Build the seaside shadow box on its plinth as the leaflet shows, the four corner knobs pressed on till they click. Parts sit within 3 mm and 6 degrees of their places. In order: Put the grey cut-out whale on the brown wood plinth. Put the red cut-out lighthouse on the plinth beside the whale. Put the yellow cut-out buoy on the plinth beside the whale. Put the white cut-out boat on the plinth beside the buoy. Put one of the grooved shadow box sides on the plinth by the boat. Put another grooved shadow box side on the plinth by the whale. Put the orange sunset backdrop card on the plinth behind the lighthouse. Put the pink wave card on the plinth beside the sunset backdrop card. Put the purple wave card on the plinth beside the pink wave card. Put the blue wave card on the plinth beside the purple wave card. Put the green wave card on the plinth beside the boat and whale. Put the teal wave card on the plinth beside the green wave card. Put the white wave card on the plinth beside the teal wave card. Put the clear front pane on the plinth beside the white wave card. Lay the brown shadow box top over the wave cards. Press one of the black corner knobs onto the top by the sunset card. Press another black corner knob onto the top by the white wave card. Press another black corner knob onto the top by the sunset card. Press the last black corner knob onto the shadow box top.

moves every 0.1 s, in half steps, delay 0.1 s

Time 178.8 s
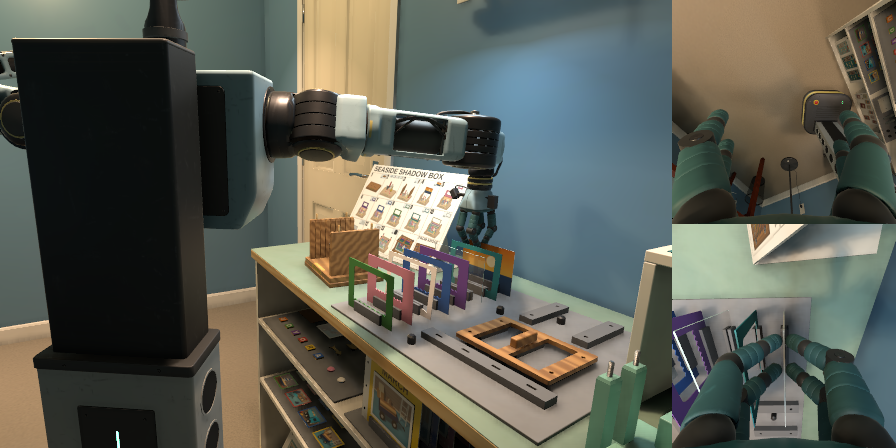C512 R589566513500600499585500552001t519492631i519509631m481509631r481490631e560503443 L335516518500600500600500492112t519566631i519434631m481434631r481566631e310481448

Rt500501500r500505500
Rt500503498i500494497m500494497r500504498
Rt500507496i500488494m500488494r500510495
Rt500511494i500484490m500483490r500515491
Ri500485492m500485492
hold
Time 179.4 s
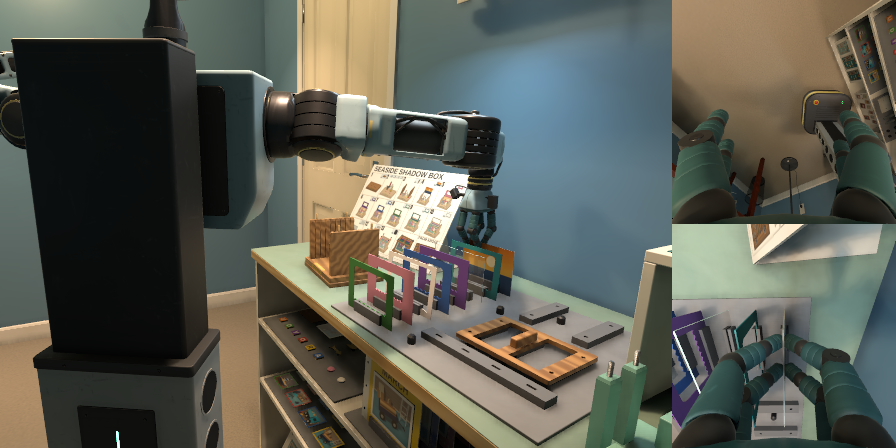C512 R589566513500600499585500552000t519494630i519506631m481506631r481494630e560503443 L335516518500600500600500492112t519566631i519434631m481434631r481566631e310481448

Rr500514493
Rt500509496
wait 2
R500494498
R498488499
R498472499
R496454499
R489428505
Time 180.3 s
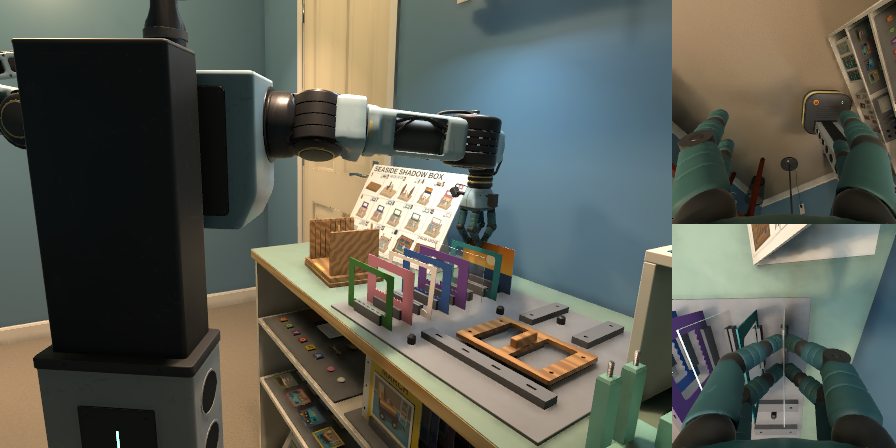C512 R589563513500600499585500552000t519494630i519506631m481506631r481494630e560502442 L335516518500600500600500492112t519566631i519434631m481434631r481566631e310481448

R480408511
R465396523500502500500
R449394533500504500500e495482530
R431402544500506500500e491482539
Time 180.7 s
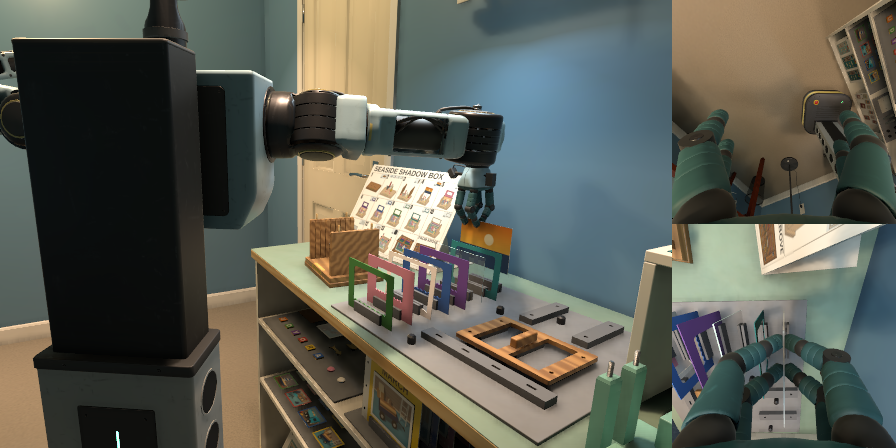C512 R585548516500600500585500552000t519494630i519506631m481506631r481494630e560500445 L335516518500600500600500492112t519566631i519434631m481434631r481566631e310481448

R417416549500506500500e489484546
R402434555500506500500e483490556
R393452558500506500500e477494557
R383468558500508500500e474494562
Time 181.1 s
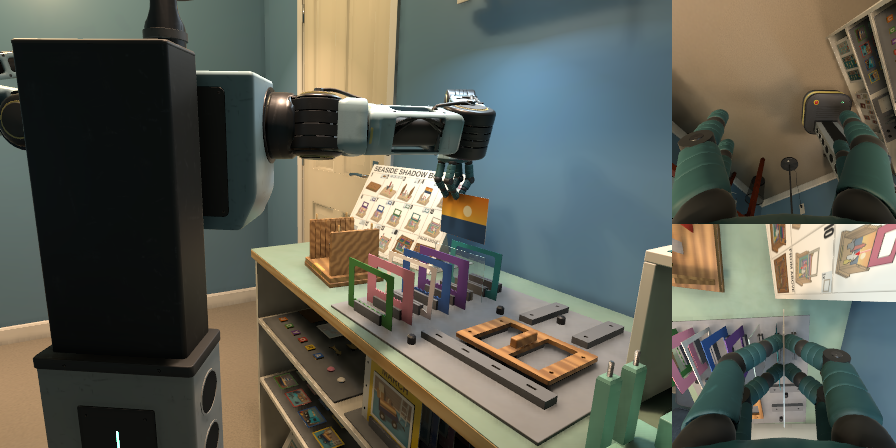C512 R571534525500600500587500549000t519494630i519506631m481506631r481494630e557498453 L335516518500600500600500492112t519566631i519434631m481434631r481566631e310481448

R378480555500508500500e474496560
R373486552500508500500e471498557
R372488548500508500500
R368488543500508500500
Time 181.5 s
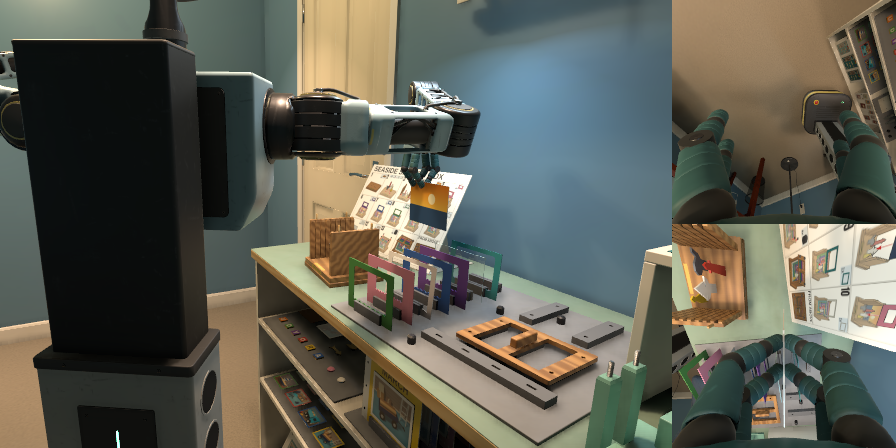C512 R553531534501600500589499545000t519494630i519506631m481506631r481494630e554497460 L335516518500600500600500492112t519566631i519434631m481434631r481566631e310481448

R369488539500508500500
R372490532502506501500
R383490525502506501500
R403492518500506502500
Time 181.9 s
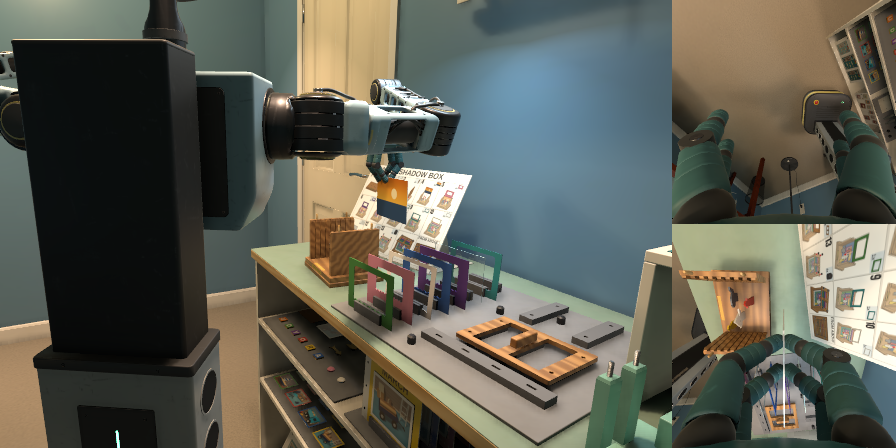C512 R528529542501600500591499541000t519494630i519506631m481506631r481494630e546497472 L335516518500600500600500492112t519566631i519434631m481434631r481566631e310481448

R425492512e469494532
R452496506e480490519
R474498502e491488506
hold
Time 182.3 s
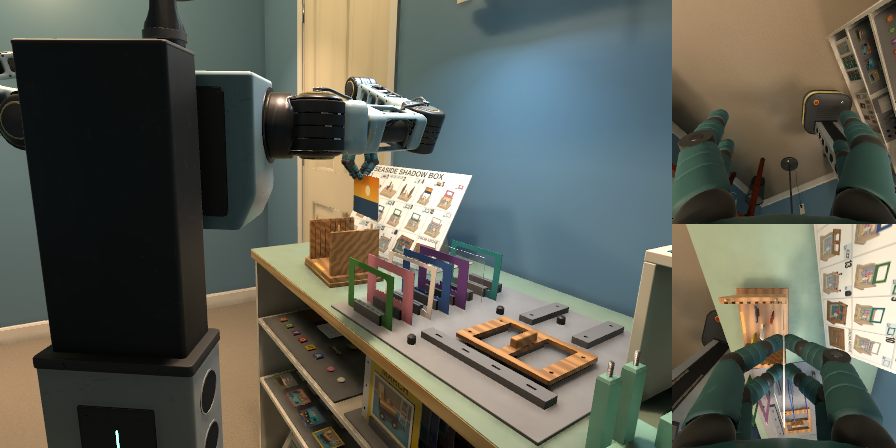C512 R515528544501600499592499539000t519494630i519506631m481506631r481494630e542496477 L335516518500600500600500492112t519566631i519434631m481434631r481566631e310481448

hold
hold
hold
hold
R500498498
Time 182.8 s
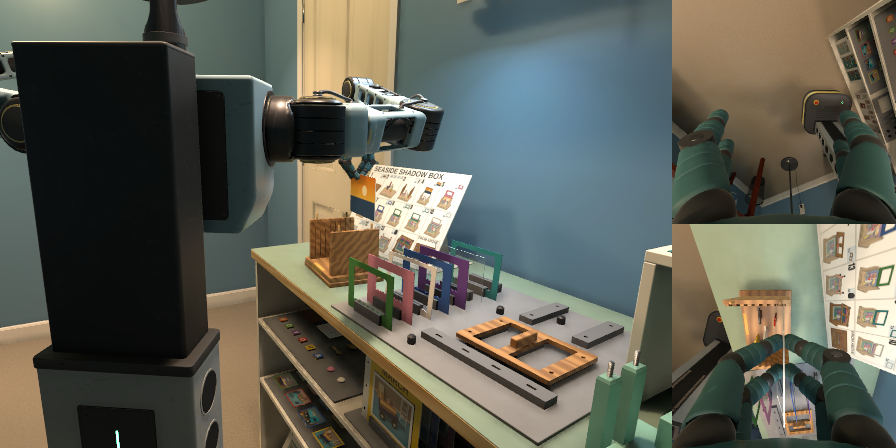C512 R515528544501600499592500539000t519494630i519506631m481506631r481494630e542495477 L335516518500600500600500492112t519566631i519434631m481434631r481566631e310481448

hold
R500502498500502498500
R500506500497502497500
R499514502495500495500
R499520504492500494500
R497524505490500494500
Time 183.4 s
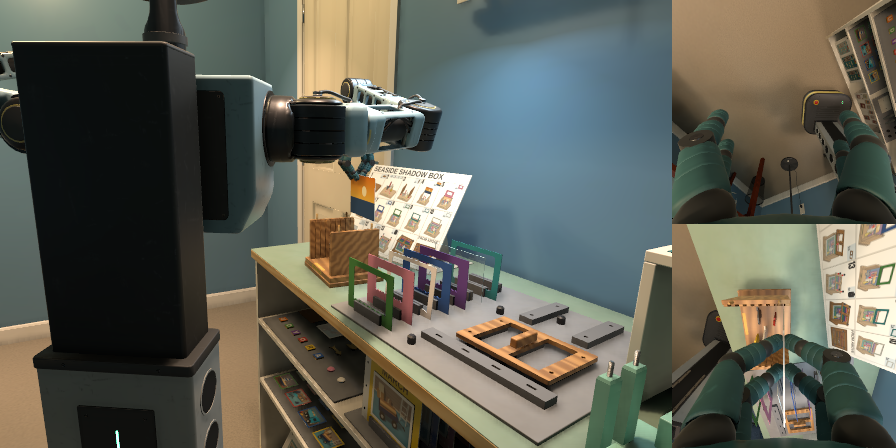C512 R514530545502600497592499538000t519494630i519506631m481506631r481494630e540496478 L335516518500600500600500492112t519566631i519434631m481434631r481566631e310481448

R497524505490500494500e480496517
R499522504493500496500e484492512
R499518504e488490511
R499516504498500499500
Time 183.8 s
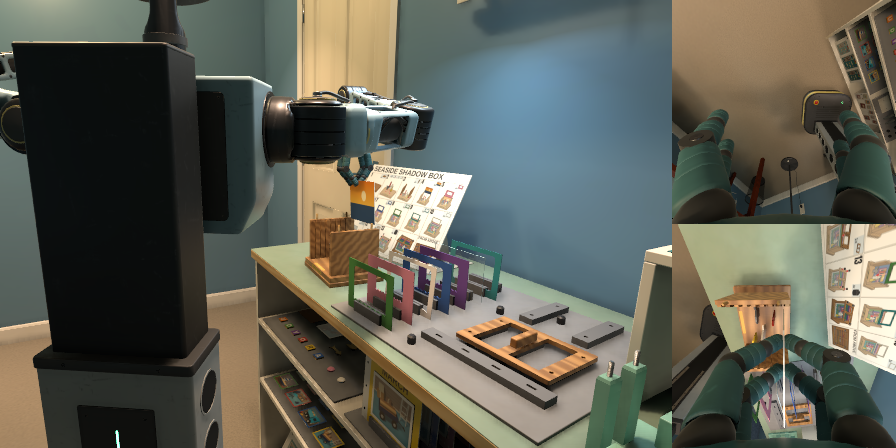C512 R514534546506600492592498538000t519494630i519506631m481506631r481494630e538495480 L335516518500600500600500492112t519566631i519434631m481434631r481566631e310482448

R499514502
R500514500502500500500
R501514498504500501500
R502512493507500502500
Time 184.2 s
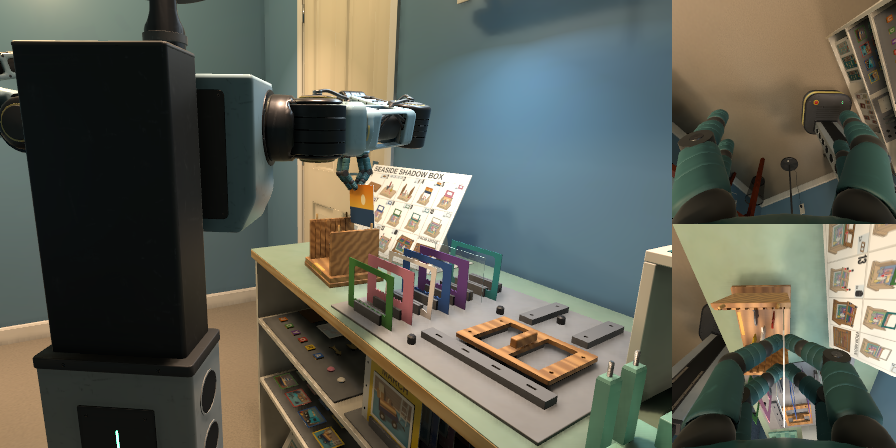C512 R514536547506599491592498538000t519494630i519506631m481506631r481494630e538495481 L335516518500600500600500492112t519566631i519434631m481434631r481566631e310481448

R504510491507500502500
R504508491507500502500
R504506493
hold
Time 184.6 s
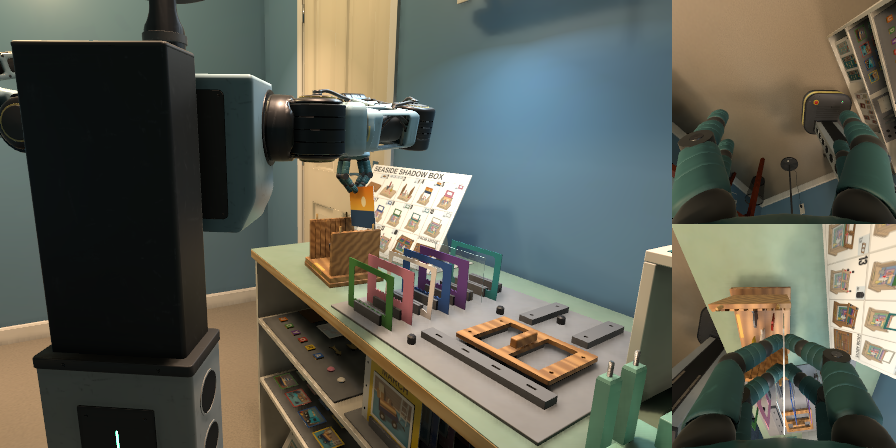C512 R514538546505600494592497538000t519494631i519506631m481506630r481494630e540496479 L335516518500600500600500492112t519566631i519434631m481434631r481566631e310481448

hold
R501502498502500501500
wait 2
R501494498
R501486498
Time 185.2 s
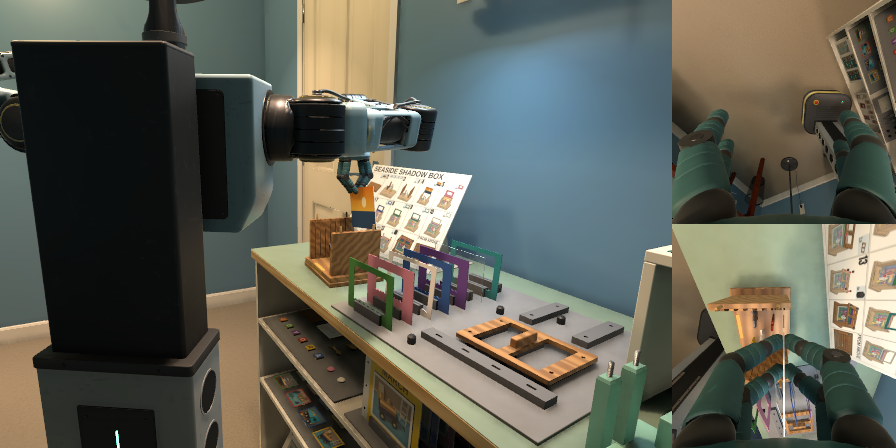C512 R514538546505600495592497538000t519494631i519506631m481506630r481494630e540497479 L335516518500600500600500492112t519566631i519434631m481434631r481566631e310481448

R501470498
R503458495502500501500
R504452491505500503500
R504456484507500504500
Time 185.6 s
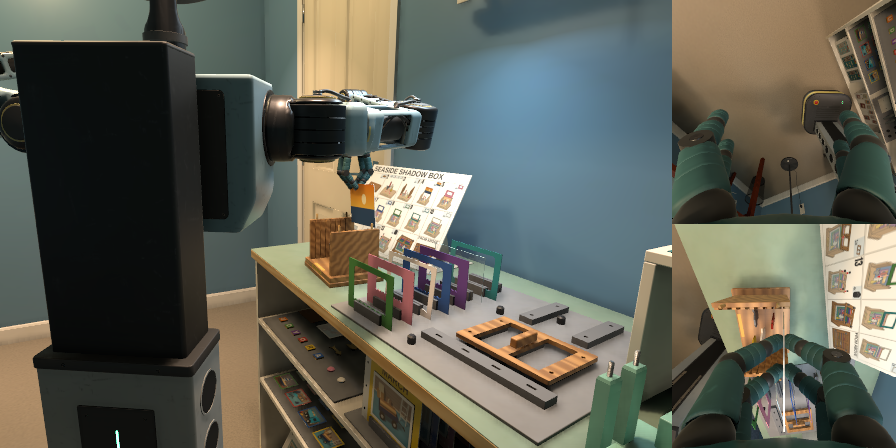C512 R514534546505600496592497538000t519494630i519506631m481506631r481493630e540495479 L335516518500600500600500492112t519566631i519434631m481434631r481566631e310481448

R506468484508500506500
R507480486505500505500
R504496491
R503506495500500502500
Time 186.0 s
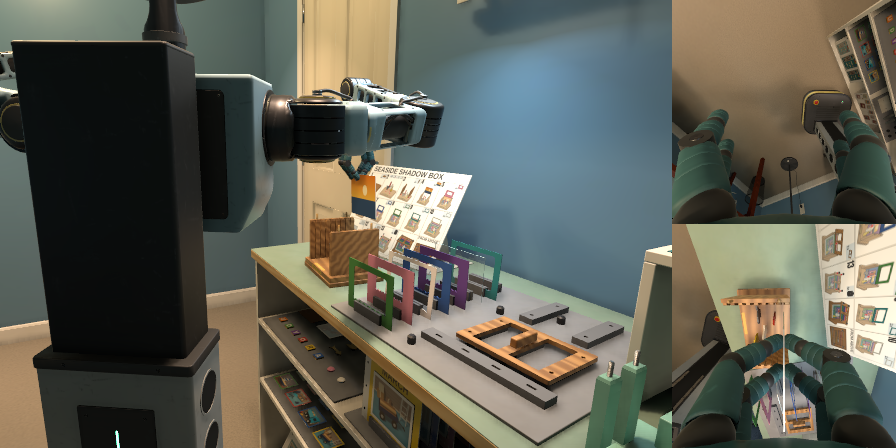C512 R515528543502600500593498538000t519494630i519506631m481506631r481493630e543494476 L335516518500600500600500492112t519566631i519434631m481434631r481566631e310481448

R501512498
R500510498
R500506498
hold
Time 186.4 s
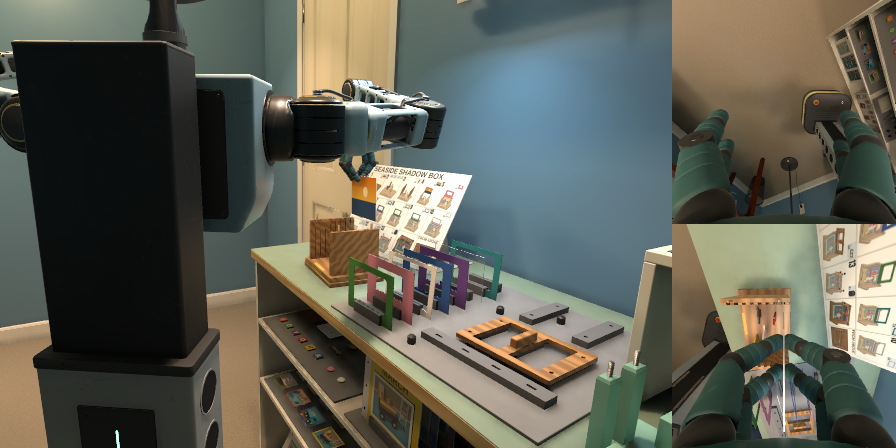C512 R515530543501600500593499538000t519494630i519506631m481506631r481493630e543495475 L335516518500600500600500492112t519566631i519434631m481434631r481566631e310481448

hold
hold
hold
hold
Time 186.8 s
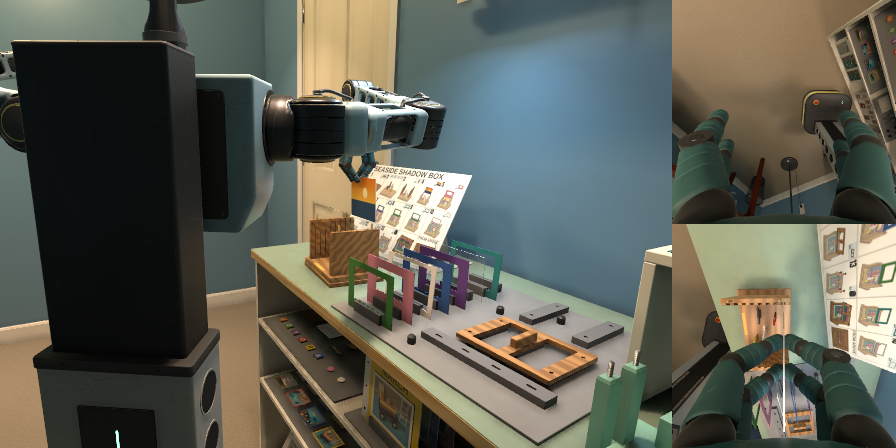C512 R515530543501600500593499538000t519494630i519506631m481506631r481493630e543495475 L335516518500600500600500492112t519566631i519434631m481434631r481566631e310481448

hold
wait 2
R503500497
hold
hold
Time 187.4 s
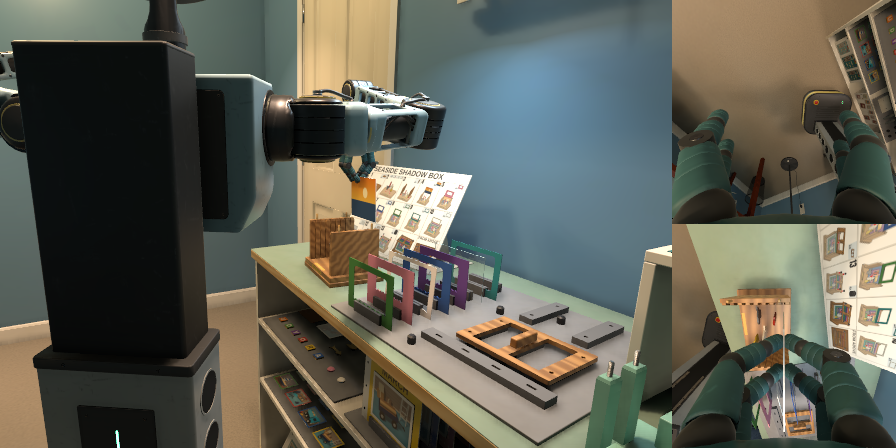C512 R515530543501600500593499538000t519494630i519506631m481506631r481493630e543495475 L335516518500600500600500492112t519566631i519434631m481434631r481566631e310481448

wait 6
R500502500
R498504507
R495510512500498500500
R494512516
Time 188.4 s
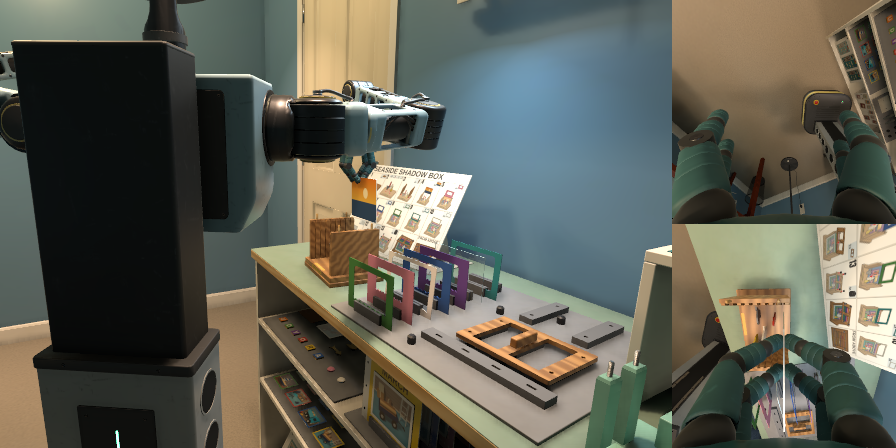C512 R515531544501600500592499538000t519494630i519506631m481506631r481493630e542495476 L335516518500600500600500492112t519566631i519434631m481434631r481566631e310481448

R493516514498498500500
R494514510
R498514507
R499512504
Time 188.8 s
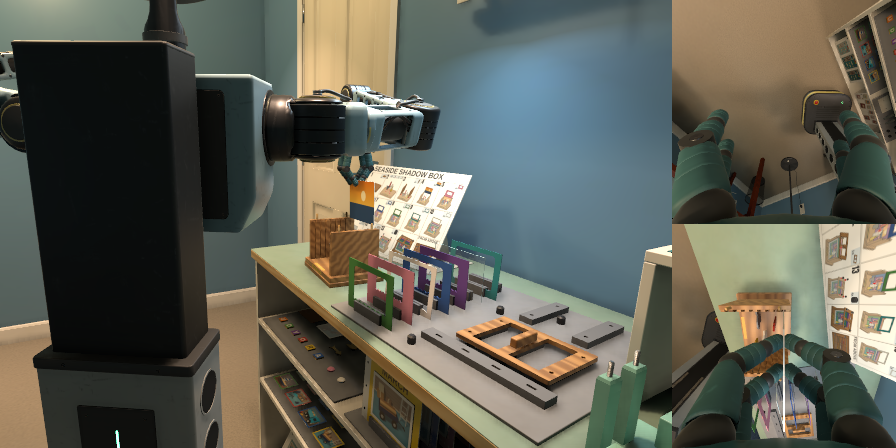C512 R514533547501600498592500539000t519494630i519506631m481506631r481493630e541496478 L335516518500600500600500492112t519566631i519434631m481434631r481566631e310481448

R500512502502500501500
R501514498504500501500
R502512493507500502500
R503510489507500502500
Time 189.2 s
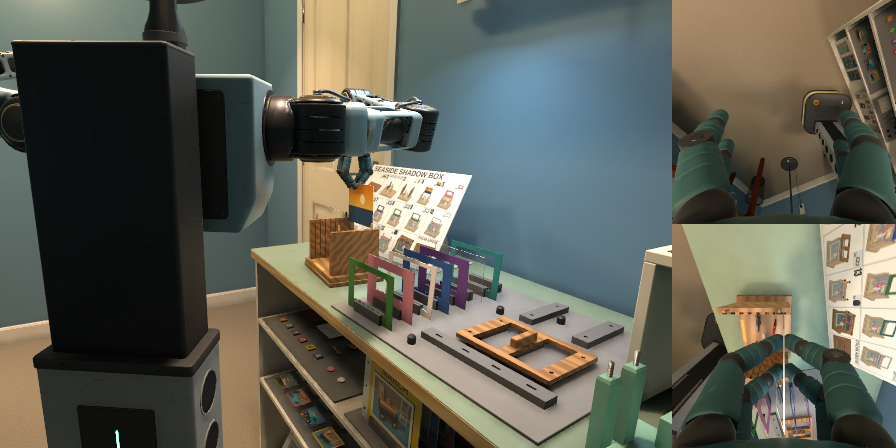C512 R514536547501600500592499539000t519494630i519506631m481506631r481493630e541497477 L335516518500600500600500492112t519566631i519434631m481434631r481566631e310481448

R503506489
R504504491504500501500
R503502495502500501500
hold
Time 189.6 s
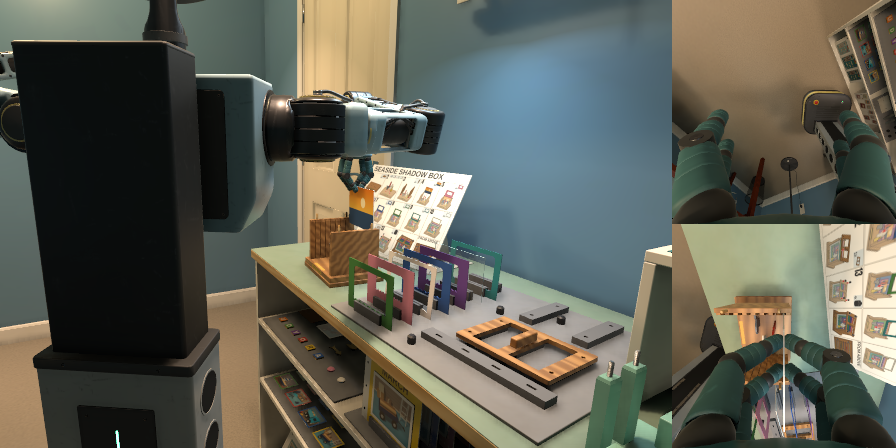C512 R514537546500600503592499539000t519494630i519506631m481506631r481493630e543498475 L335516518500600500600500492112t519566631i519434631m481434631r481566631e310481448

hold
R501504498
R501512496
R502526493
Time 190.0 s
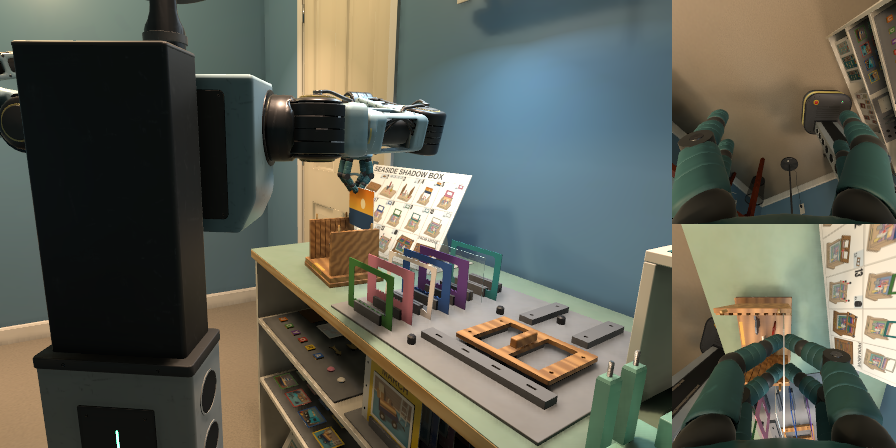C512 R514538546499600503592499539000t519494630i519506631m481506631r481493630e544498475 L335516518500600500600500492112t519566631i519434631m481434631r481566631e310481448

R502540493502500501500
R503556495e510512489
R501568496e506518492
R501574496
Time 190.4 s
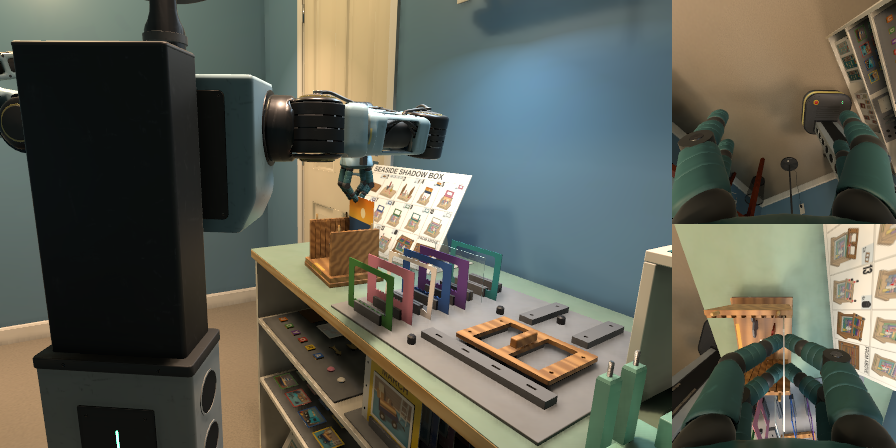C512 R514547546499600504592499539000t519494630i519506631m481506631r481493630e545501473 L335516518500600500600500492112t519566631i519434631m481434631r481566631e310481448

R501574496
R501564498
R501552498
R500536498
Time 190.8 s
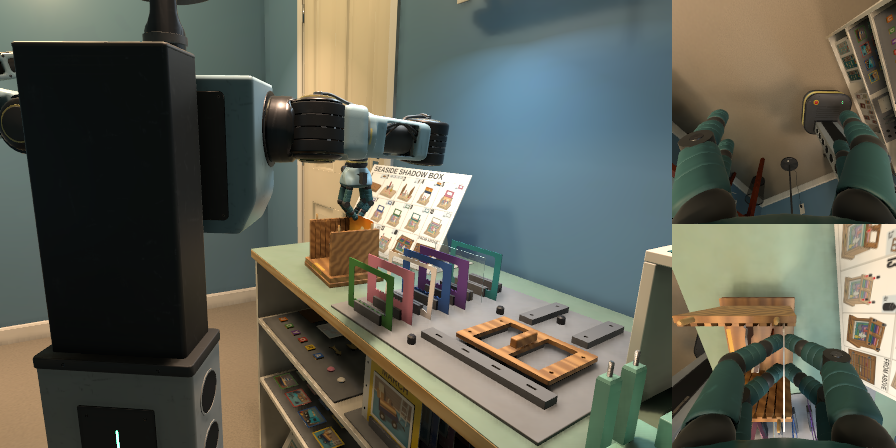C512 R514558546499600504592500539000t519494630i519506631m481506631r481493630e545505473 L335516518500600500600500492112t519566631i519434631m481434631r481566631e310481448

R501522498
hold
hold
hold
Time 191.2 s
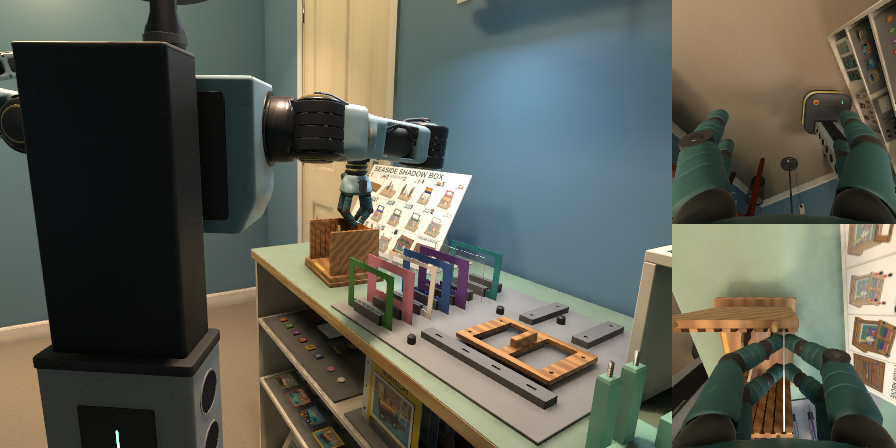C512 R514561546499600504592500539000t519494630i519506631m481506630r481494630e545506473 L335516518500600500600500492112t519566631i519434631m481434631r481566631e310481448

Rt500507496i500489494m500490495r500511494
Rt500502499i500496498m500496498r500504498
Rt500499500i500501500m500501500r500499500
Rt500497500i500503500m500503500r500497500
Rt500495500i500505500m500505500r500495500
Rt500493500i500507500m500507500r500493500
Rr500495500
hold
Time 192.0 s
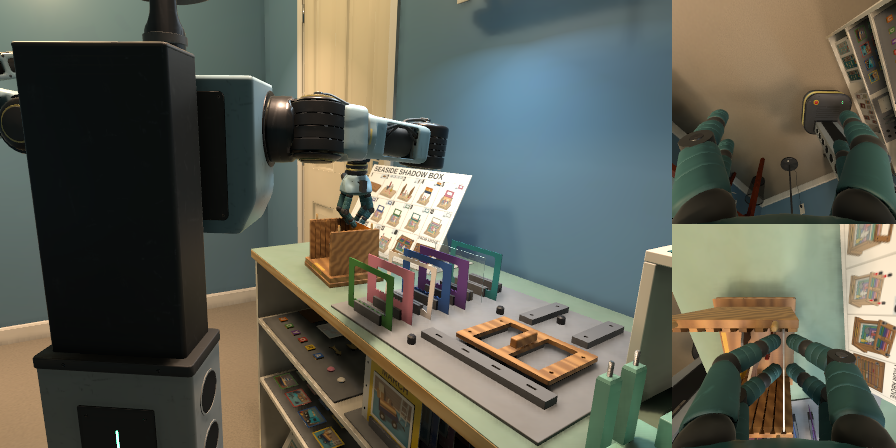C512 R514561546499600504592500539007t519488631i519511631m481511631r481488631e545506473 L335516518500600500600500492112t519566631i519434631m481434631r481566631e310481448

hold
hold
R500494498
R500486498
R500472498
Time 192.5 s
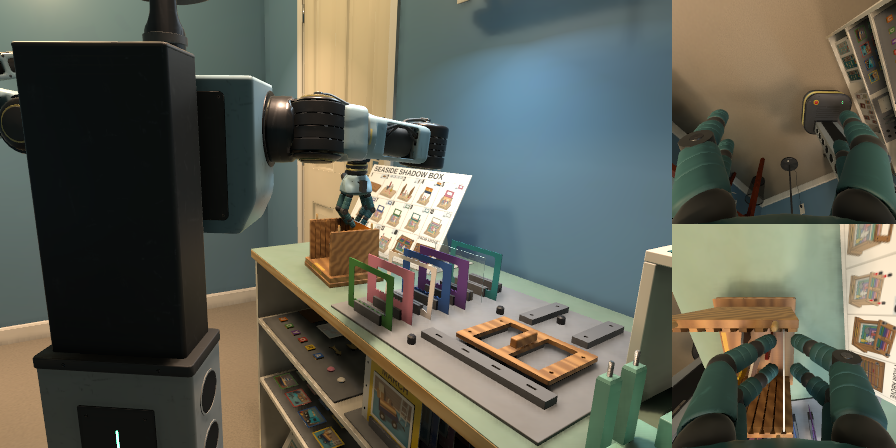C512 R514561546499600504592500539014t519485631i519515631m481515631r481486631e545506473 L335516518500600500600500492112t519566631i519434631m481434631r481566631e310481448

R501458498
R501450498
R501450498
R500462498
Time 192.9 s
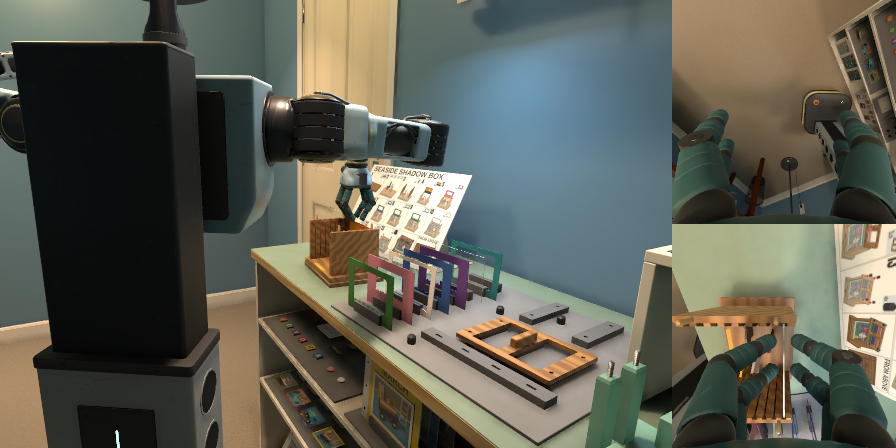C512 R514554546499600504592499539014t519485631i519515631m481515631r481486631e545503473 L335516518500600500600500492112t519566631i519434631m481434631r481566631e310481448

R500476498
hold
hold
hold
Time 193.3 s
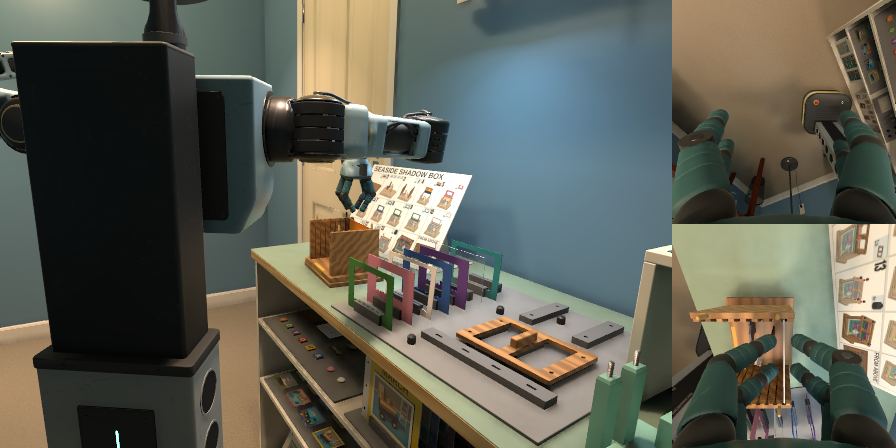C512 R514550546499600504592500539014t519485631i519515631m481515631r481486631e545503473 L335516518500600500600500492112t519566631i519434631m481434631r481566631e310481448

hold
B500503496
B502513486
B505527473
B508541460
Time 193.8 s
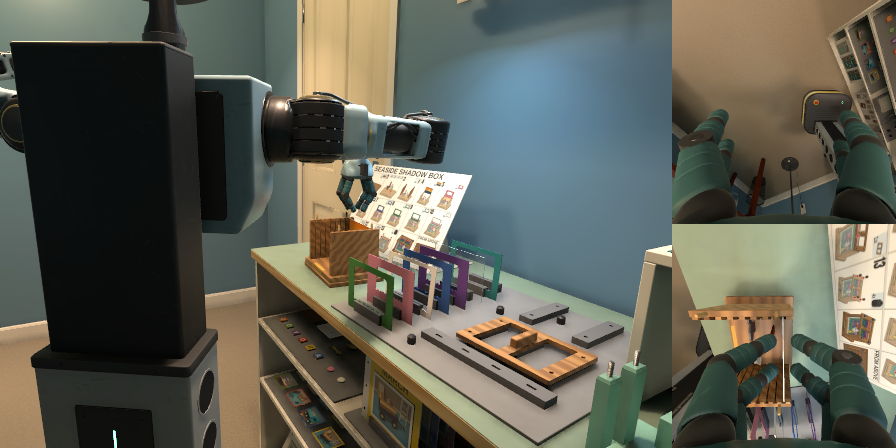C512 R515550544498600504593500538014t519485631i519515631m481515631r481486631e544503472 L335516520500600500600500491112t519566631i519434631m481434631r481566631e309481450

B510551450
B512555445
B512555446
B510550451
